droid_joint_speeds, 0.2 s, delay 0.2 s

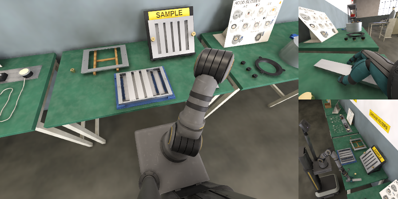R joints 27 34 -21 117 8 -27 72, 436 -390 13, 75 -15 -64, -19 -98 0, 29, tips 12 11 105, 13 68 105, 5 36 63. Torso joints 467. Base. Camera 5 144 602, 49 -11 -86, -22 -98 0

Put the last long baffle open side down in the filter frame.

[0.00, 0.00, 0.00, 0.00, 0.00, 0.00, 0.00, 0.79, 0.000, 0.012, 0.000, 0.000, -0.019, 0.000, 0.000, 0.000, 0.000, 0.000, 0.000, 0.000, 0.00]
